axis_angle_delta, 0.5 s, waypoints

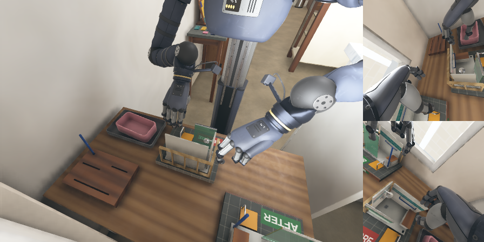R 429 -62 1055, 1 0 -100, 98 18 1, 31, tips 15 23 124, 21 70 126, 4 70 125, -12 70 122, -27 72 109. L 498 150 1089, -1 0 -100, -68 73 0, 75, tips 15 -2 124, 24 -92 125, 7 -91 126, -10 -41 66, -21 -39 59. Base. Camera 784 135 1487, -60 -33 -73, -47 88 -1

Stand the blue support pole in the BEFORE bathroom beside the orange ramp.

right position: 9.4 -16.4 -0.9; rotation: 0.01 0.17 -0.99 2.1; gripper: 3.1; thumb: 0.0 0.0 0.0; index: 0.0 0.0 0.0; middle: 0.0 0.0 0.0; ring: 0.0 0.0 0.0; little: 0.0 0.0 0.0
left position: 0.0 0.0 0.0; thumb: 0.0 0.0 0.0; index: 0.0 0.0 0.0; middle: 0.0 0.0 0.0; ring: 0.0 0.0 0.0; little: 0.0 0.0 -0.1
base: 0.0 0.0 0.0
